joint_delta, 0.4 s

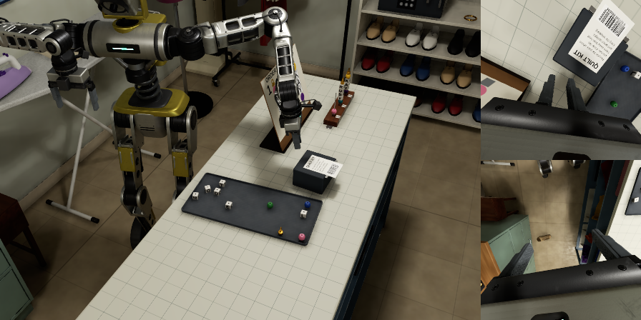R joints 118 29 -94 110 -64 91 -100, 357 -69 332, 0 0 -100, 0 100 0, 110. L joints 72 118 -97 107 -100 65 84, 184 608 120, -1 19 -98, 100 2 0, 23. Torso joints 471. Base. Camera 1460 680 1113, -75 -16 -64, -18 98 -4

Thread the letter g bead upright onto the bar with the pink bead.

L480437517581466493472500 B500500500
